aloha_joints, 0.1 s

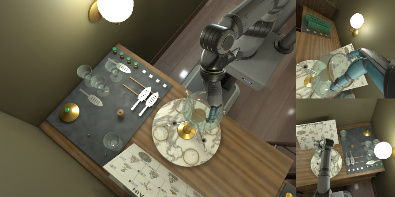R joints -26 8 -38 89 37 65 -62, 501 22 419, -1 0 -100, 76 65 -1, 81, tips 13 -12 103, 18 90 104, 3 87 105. Torso joints 586. Base. Camera 779 0 1044, -27 -21 -94, -60 80 0
[-0.448, 0.143, -0.663, 1.548, 0.641, 1.134, -1.074, 1.00, 0.013, -0.012, 0.103, 0.018, 0.090, 0.104, 0.003, 0.087, 0.105, 0.586, 0.000, 0.000, 0.000]

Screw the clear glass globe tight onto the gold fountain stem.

[-0.604, -0.032, -0.600, 1.718, 0.077, 0.814, -0.160, 0.91, 0.013, 0.001, 0.106, 0.018, 0.082, 0.107, 0.003, 0.083, 0.106, 0.586, 0.000, 0.000, 0.000]
